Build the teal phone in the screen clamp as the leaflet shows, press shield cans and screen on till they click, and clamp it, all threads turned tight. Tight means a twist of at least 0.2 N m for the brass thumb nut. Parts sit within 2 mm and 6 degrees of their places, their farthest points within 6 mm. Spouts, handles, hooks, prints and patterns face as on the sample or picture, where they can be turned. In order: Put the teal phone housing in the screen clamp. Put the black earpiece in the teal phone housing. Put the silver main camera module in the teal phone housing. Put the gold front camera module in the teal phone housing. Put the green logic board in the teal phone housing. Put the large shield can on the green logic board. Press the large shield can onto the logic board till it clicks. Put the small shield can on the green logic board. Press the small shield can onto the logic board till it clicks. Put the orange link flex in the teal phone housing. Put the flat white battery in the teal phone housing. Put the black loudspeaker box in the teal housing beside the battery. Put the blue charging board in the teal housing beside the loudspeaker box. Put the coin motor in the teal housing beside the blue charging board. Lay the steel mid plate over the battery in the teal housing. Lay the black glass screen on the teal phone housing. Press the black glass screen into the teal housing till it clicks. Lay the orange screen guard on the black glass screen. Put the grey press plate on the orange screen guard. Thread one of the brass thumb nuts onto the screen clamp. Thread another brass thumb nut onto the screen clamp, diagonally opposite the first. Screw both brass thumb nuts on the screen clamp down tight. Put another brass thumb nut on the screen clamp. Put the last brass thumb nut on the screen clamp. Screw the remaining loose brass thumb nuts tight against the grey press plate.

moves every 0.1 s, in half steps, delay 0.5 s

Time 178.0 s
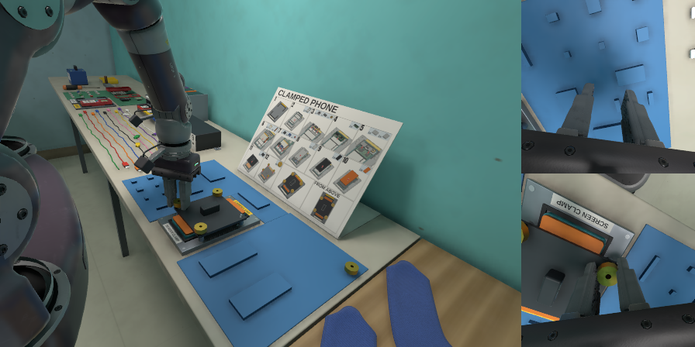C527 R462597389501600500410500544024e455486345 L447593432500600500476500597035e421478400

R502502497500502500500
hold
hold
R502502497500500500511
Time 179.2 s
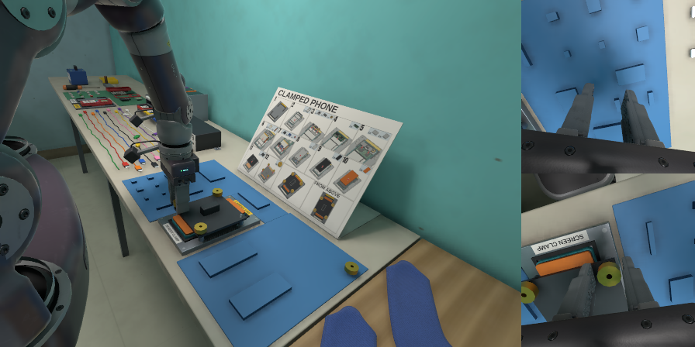C527 R462598389500600500445500584035e455486345 L447593432500600500476500597035e421478400

R576468470500492500500 L516488453500428500500
R592488463500490500500 L517494451500424500500
R598496461500488500500 L515498450500424500500
R601498460499488497500 L515498450500424500500
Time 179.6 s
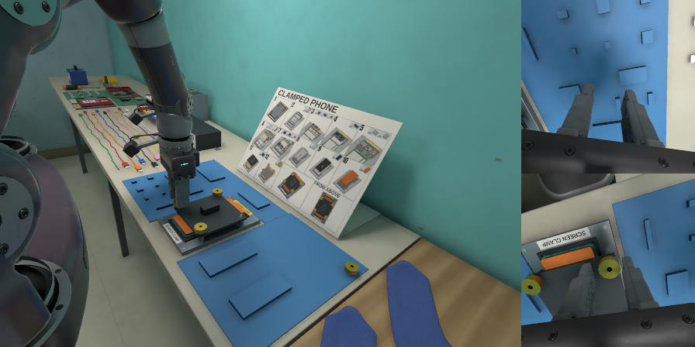C527 R464591388500600500445500583035e456482342 L448590429500600500460500592035e421476397

R601500460499488497500 L516498449498424499500
R601500460498488499500 L518498450498422499500
R601500460498488499500 L517498451500424500500
R601500460499488497500 L514500452500424500500
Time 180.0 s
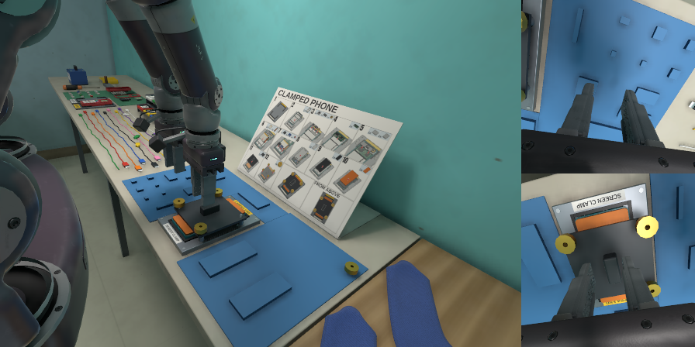C527 R483587381499600501439499579035e466479337 L451589419500600501418500557035e423473391

R601500460499488497500 L513500449498422499500
R601498460499488497500 L515498450498422499500
R601498460499488497500 L517498451498424499500
R600500462501488498500 L516502453500426500500
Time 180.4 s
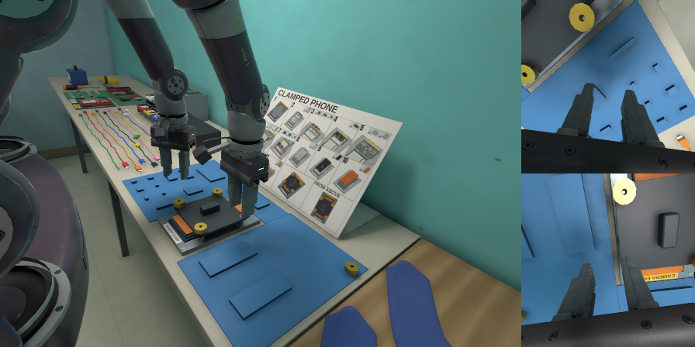C527 R502587373499600500433499574035e475479333 L455588410500600501401500511035e424473387

R602502463501488498500 L512506458500434500500
R600506462499488497500 L510508466498446499500
R588516466499490497500 L506512475498462499500
R575526472499492497500 L502516485500476500500
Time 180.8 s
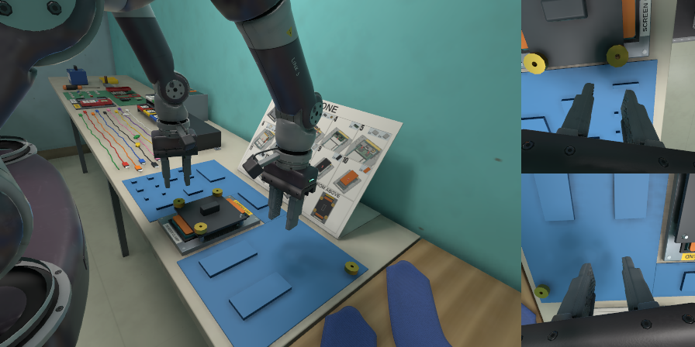C527 R526587363500600500426500567035e489483328 L459589398500600500414500449035e427472380

R556536479499492497500 L500510493
R539540487
R521540492
R509534496
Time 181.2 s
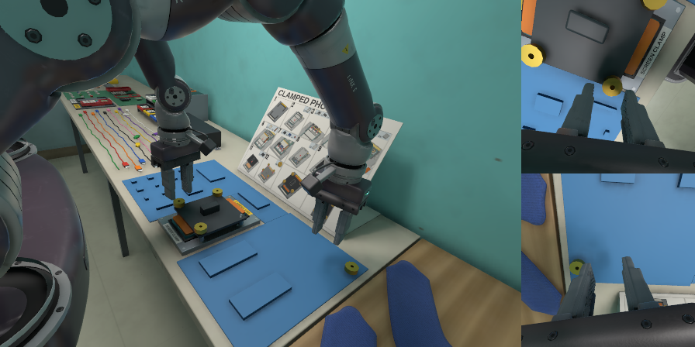C527 R547589355500600500421500561035e501490324 L461591390500600500442500419035e429473377

R501520498
R498506499500498500500
hold
hold
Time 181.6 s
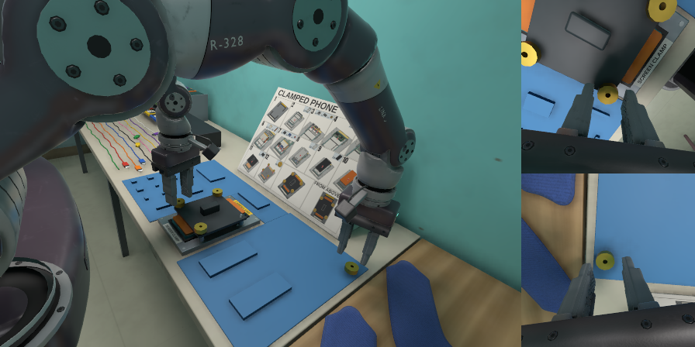C527 R556597352500600500419500558035e508499323 L462592389500600500445500416035e430474376

hold
hold
R497498501 L497500501
R496498502
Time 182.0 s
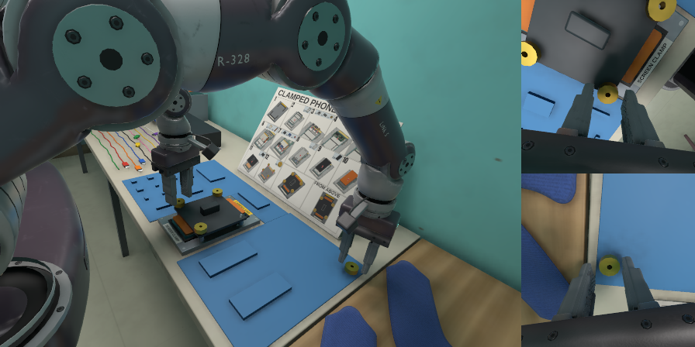C527 R557600352500600500418500557035e508501324 L462592389500600500445500416035e430474376

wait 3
R497508498500504500500
R497518498500506500500
R498522499500506500500
R498520499501506498500
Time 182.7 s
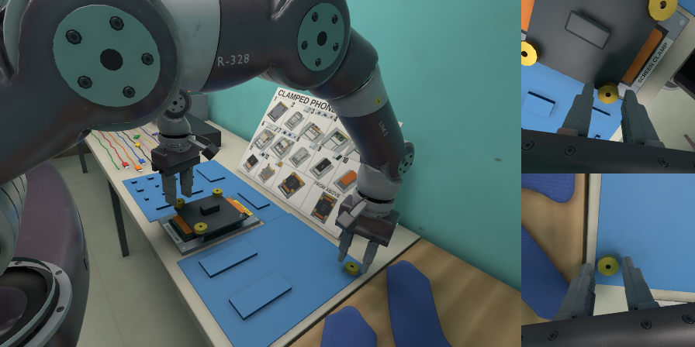C527 R557600352500600500418500557035e508501324 L461592390500600500445500416035e430474377

R498510499
R497502501500502500465
R497498501
hold
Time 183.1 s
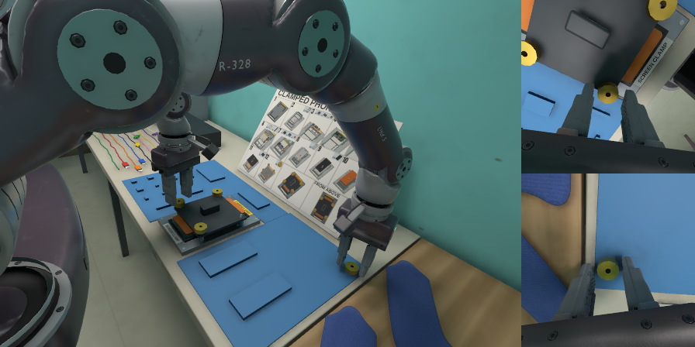C527 R556604352500600500420500560035e509503324 L461592390500600500445500416035e430474377

hold
R498496499
R498480499500498500500
R494462501500492500500
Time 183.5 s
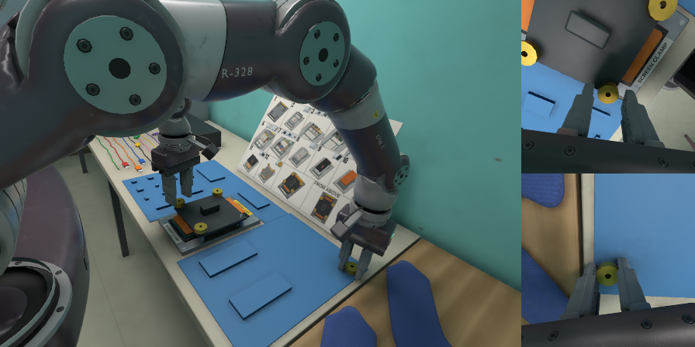C527 R556605352501600500421500562025e509504324 L461592390500600500445500416035e430474377

R481444507500476500500
R469436516500456500500
R458448521500438500500
R451468526500428500500 L497498501
R448486526500424500500
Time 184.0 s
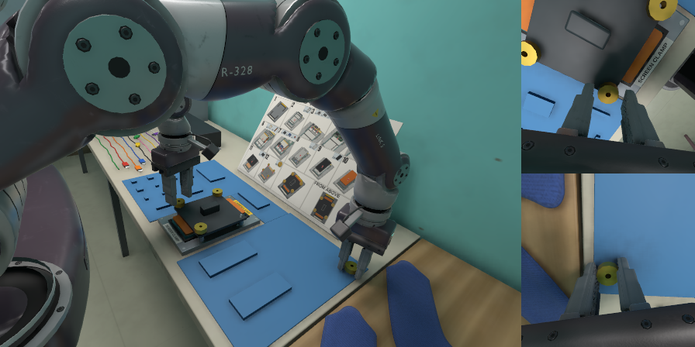C527 R556604352501600500421500561025e509503324 L462592390500600500445500416035e430474377

R448494526499420502500
R448498526499420502500
R448498526500422500500
R449498525500422500500
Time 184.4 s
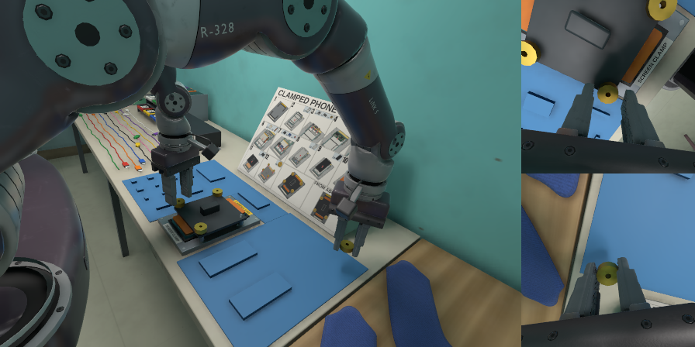C527 R549592356501600500404501528025e502492325 L461592390500600500445500416035e430474377

R449498525500422500500
R450496527500422500500
R448498526500422500500
R448498526502420501500
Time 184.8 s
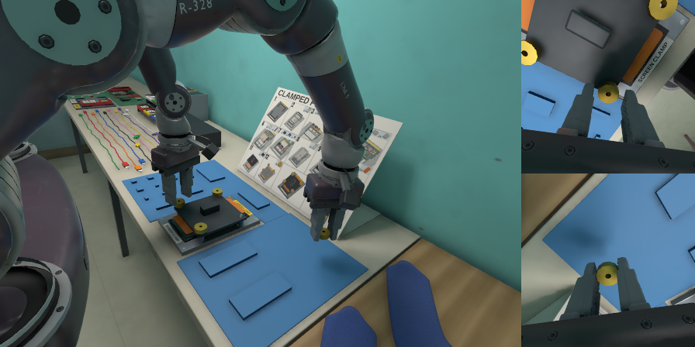C527 R538591362500600500405500470025e496489328 L461592390500600500445500416035e430474377

R447498523502420501500
R449498525500422500500
R448498526500422500500
R448498526500422500500
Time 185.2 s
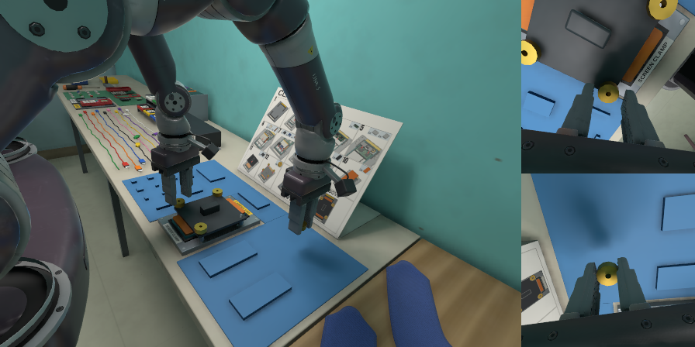C527 R528591368501600500438500422025e490487332 L461592390500600500445500416035e430474377

R448498526500422500500
R449500525499422502500
R452502524501424503500
R457506523502432501500
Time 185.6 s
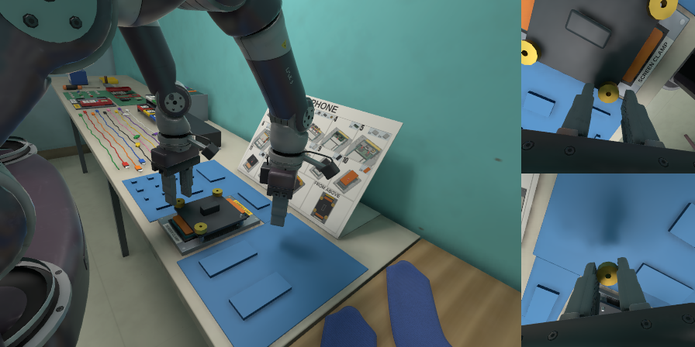C527 R517591374501600500493500400025e484486335 L461592390500600500445500416035e430474377

R463512517502446501500
R475516510500462500500
R484518506500476500500
R492512502
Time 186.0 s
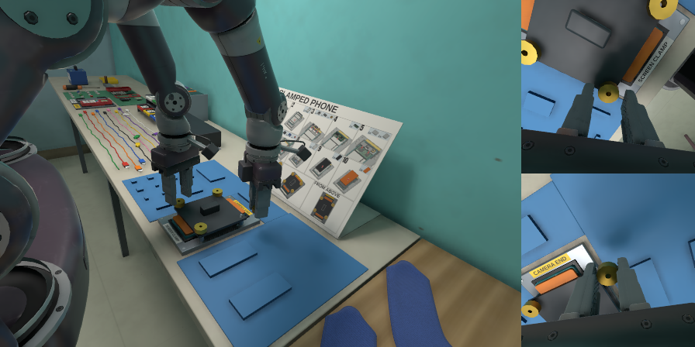C527 R506591380501600499550499413025e478485338 L461592390500600500445500416035e430474377

hold
hold
hold
hold
